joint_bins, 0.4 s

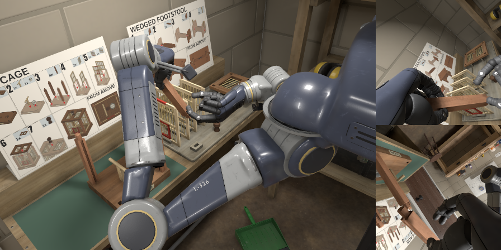R joints 19 24 -66 123 23 -48 -106, 419 122 295, 90 43 9, -37 85 -38, 33, tips 15 23 124, 23 71 125, 6 70 125, -9 40 66, -21 39 59. L joints 62 76 -50 106 99 -74 -27, 473 175 370, 35 -21 -91, -39 85 -34, 16, tips 15 -31 124, 20 -62 126, 4 -62 126, -13 -56 122, -27 -58 110. Torso joints 629. Base. Camera -68 610 751, 58 -54 -61, -72 -70 -5

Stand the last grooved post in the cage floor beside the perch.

128 128 128 128 128 129 127 65 129 134 127 128 124 128 128 125 128 128 128 127 128 129 128 141 118 127 113 136 111 70 4 128 128 128 128 128 128 128 128 128 128 128 128 128 128 128 128 128 128 128
